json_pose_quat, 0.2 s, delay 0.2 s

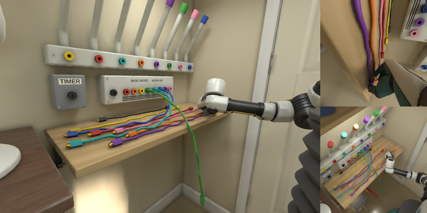R 375 -575 793, -40 -70 -58, 89 -44 -9, 7, tips 15 31 124, 15 63 126, 6 43 74, -10 40 66, -21 39 60. Base. Camera 328 265 979, 37 -91 -20, -92 -38 3
{"arm": {"position": [0.375, -0.575, 0.793], "rotation": [0.206, 0.743, 0.489, -0.408], "gripper": 0.007, "thumb": [0.015, 0.031, 0.124], "index": [0.015, 0.063, 0.126], "middle": [0.006, 0.043, 0.074], "ring": [-0.010, 0.040, 0.066], "little": [-0.021, 0.039, 0.060]}, "base": [0.000, 0.000, 0.000]}

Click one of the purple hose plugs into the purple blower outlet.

{"arm": {"position": [0.375, -0.575, 0.792], "rotation": [0.204, 0.743, 0.490, -0.408], "gripper": 0.000, "thumb": [0.018, 0.060, 0.113], "index": [0.021, 0.030, 0.112], "middle": [0.006, 0.044, 0.071], "ring": [-0.010, 0.040, 0.063], "little": [-0.021, 0.039, 0.057]}}
